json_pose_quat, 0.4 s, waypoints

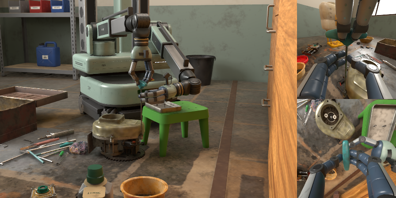R 660 -236 340, 0 0 -100, -8 100 0, 12, tips 0 -16 145, 12 14 146, -12 14 146. L 659 -229 277, -8 -99 -11, -100 8 0, 1, tips 0 9 145, 12 -9 147, -12 -9 146. Camera 1989 -900 585, -87 45 -21, 46 89 0
{"right": {"position": [0.660, -0.236, 0.340], "rotation": [0.002, 0.039, -0.999, 0.000], "gripper": 0.012, "thumb": [0.000, -0.016, 0.145], "index": [0.012, 0.014, 0.146], "middle": [-0.012, 0.014, 0.146]}, "left": {"position": [0.659, -0.229, 0.277], "rotation": [0.492, 0.504, -0.548, 0.452], "gripper": 0.001, "thumb": [0.000, 0.009, 0.145], "index": [0.012, -0.009, 0.147], "middle": [-0.012, -0.009, 0.146]}}

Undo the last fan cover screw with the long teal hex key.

{"right": {"position": [0.660, -0.236, 0.362], "rotation": [0.001, -0.054, -0.999, 0.001], "gripper": 0.026, "thumb": [0.000, -0.022, 0.145], "index": [0.012, 0.021, 0.147], "middle": [-0.012, 0.020, 0.147]}, "left": {"position": [0.659, -0.228, 0.277], "gripper": 0.000, "thumb": [0.000, 0.004, 0.143], "index": [0.012, -0.005, 0.145], "middle": [-0.012, -0.005, 0.145]}}
